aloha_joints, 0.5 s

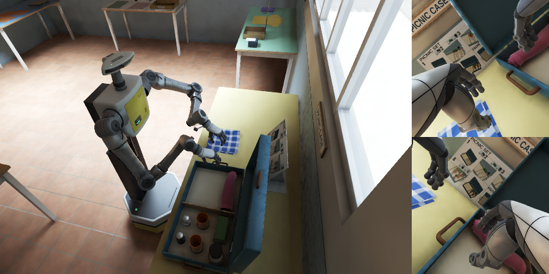R joints 22 13 -37 116 0 -87 36, 593 -68 140, 11 2 -99, 97 20 12, 50, tips 13 18 134, 25 84 135, 6 84 135, -11 85 131. L joints 41 44 -67 121 12 -78 76, 590 109 139, 11 -2 -99, -98 14 -11, 49, tips 13 -18 134, 25 -84 135, 6 -84 135, -11 -85 131. Torso joints 831. Base. Camera 856 -967 1326, -22 67 -71, 96 26 -5
[0.717, 0.768, -1.163, 2.120, 0.211, -1.360, 1.322, 0.47, 0.013, -0.018, 0.134, 0.025, -0.084, 0.135, 0.006, -0.084, 0.135, -0.011, -0.085, 0.131, 0.381, 0.235, -0.650, 2.017, -0.006, -1.511, 0.624, 0.48, 0.013, 0.018, 0.134, 0.025, 0.084, 0.135, 0.006, 0.084, 0.135, -0.011, 0.085, 0.131, 0.831, 0.000, 0.000, 0.000]

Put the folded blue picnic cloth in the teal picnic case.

[0.531, 1.086, -1.104, 2.275, 0.220, -1.181, 1.309, 0.48, 0.013, -0.018, 0.134, 0.025, -0.084, 0.135, 0.006, -0.083, 0.135, -0.011, -0.084, 0.131, 0.538, 0.193, -1.000, 1.953, -0.035, -1.619, 0.983, 0.48, 0.013, 0.017, 0.134, 0.025, 0.084, 0.135, 0.006, 0.084, 0.136, -0.011, 0.084, 0.131, 0.831, 0.000, 0.000, 0.000]
